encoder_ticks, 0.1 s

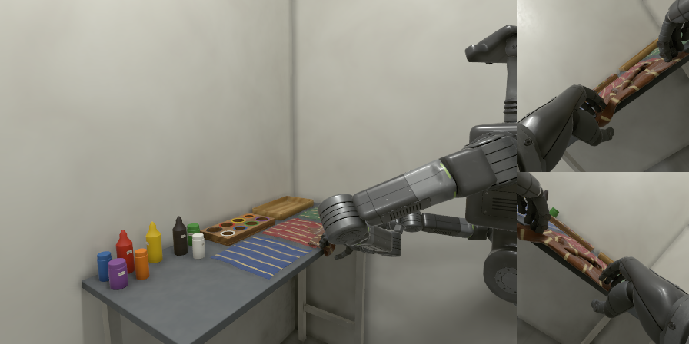R joints 6 24 -36 110 -28 -33 51, 487 -88 -5, 62 17 -76, 74 20 64, 41, tips 15 19 125, 21 74 125, 4 76 126, -12 75 122, -28 77 109. L joints 65 33 -117 113 -27 -88 115, 467 102 -5, 64 -1 -77, -77 1 -64, 40, tips 15 -19 124, 21 -74 125, 4 -76 126, -13 -75 122, -27 -77 109. Torso joints 322. Base. Camera -100 1028 448, 70 -70 -16, -71 -70 -3
2116,2318,1642,3296,1734,1671,2627,41,15,19,125,21,74,125,4,76,126,-12,75,122,-28,77,109,2787,2427,722,3332,1744,1052,3360,40,15,-19,124,21,-74,125,4,-76,126,-13,-75,122,-27,-77,109,322,0,0,2048

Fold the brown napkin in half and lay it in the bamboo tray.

2105,2321,1643,3307,1730,1668,2627,39,15,19,125,21,73,125,4,72,125,-12,76,122,-28,77,109,2780,2428,721,3342,1739,1040,3357,39,15,-19,124,21,-74,125,4,-72,126,-13,-76,122,-27,-77,109,322,0,0,2048
